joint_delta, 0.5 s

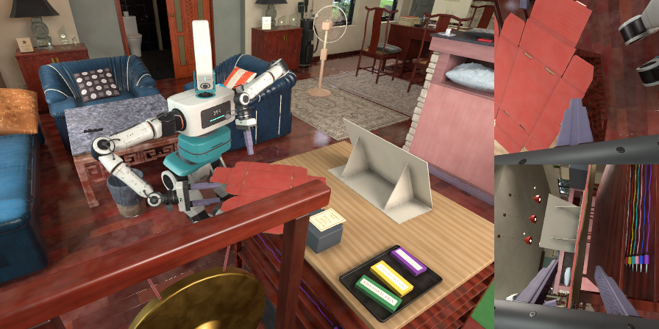R joints 80 94 -120 111 30 47 -57, 426 -279 860, 61 79 1, 0 0 -100, 70. L joints 131 20 -105 123 -77 67 -8, 366 11 918, 32 -11 -94, -89 29 -34, 0. Torso joints 230. Base. Camera 1247 -996 1680, -57 63 -53, 74 67 0

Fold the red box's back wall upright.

R516369512469587436456446 L499500499501499499501501 T501 B500500500
